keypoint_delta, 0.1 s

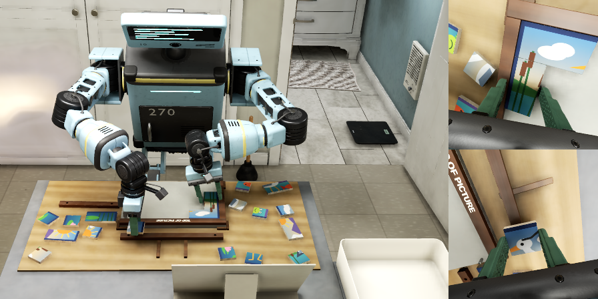R -217 1098 1296, 0 100 0, 0 0 -100, 47. L -1 1127 1480, 22 98 1, -97 22 -4, 52. Base. Camera 1173, 2 54 84, 100 -4 0

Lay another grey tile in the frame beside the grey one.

R520499520516500494483500507 L513482500486501498508499502 B500500500
